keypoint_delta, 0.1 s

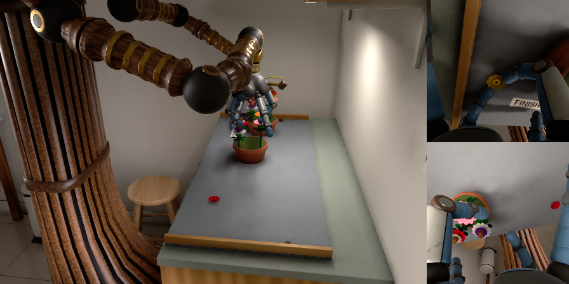R 115 471 1208, 1 100 0, -94 1 -33, 55, tips 0 -37 168, 141 0 161, 0 38 169, -142 0 161. L 154 653 1703, 2 99 -12, 80 -9 -60, 28, tips 0 23 163, 137 0 164, 0 -24 163, -134 0 168. Base. Camera 1511, -1 41 91, 100 3 0

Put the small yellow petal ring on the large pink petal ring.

R474520462502500500493499498t500498501i504500496m500500500r497500497 L500479500488502510512499492t500497499i494500504m500503498r499500499 B500500500
